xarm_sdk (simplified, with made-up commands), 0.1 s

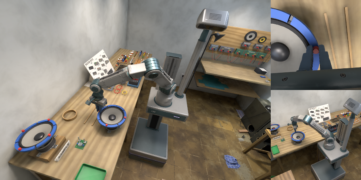R 370 -461 137, 1 0 -100, -18 -98 0, 12. Base. Camera 944 -131 848, -78 -11 -62, -22 97 10
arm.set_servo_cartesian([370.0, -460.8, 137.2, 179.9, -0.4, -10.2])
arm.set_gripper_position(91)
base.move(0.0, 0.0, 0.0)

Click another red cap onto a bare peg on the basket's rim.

arm.set_servo_cartesian([370.0, -460.7, 126.5, 180.1, -0.2, -10.2])
arm.set_gripper_position(0)
base.move(0.1, 0.0, 0.0)
